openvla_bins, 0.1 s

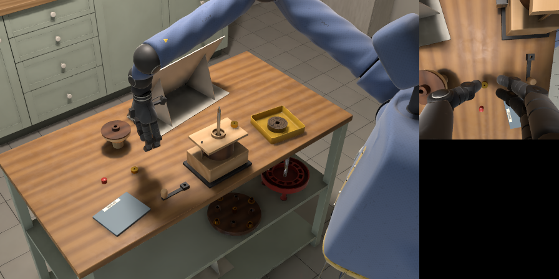R -216 4 1749, -1 76 65, 52 55 -65, 30, tips 0 -27 176, 15 25 178, -15 25 178. Camera 2122, 1 -76 -64

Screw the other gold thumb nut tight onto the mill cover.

116 140 134 128 123 123 49 128 128 128 128 128 128 128 128 128
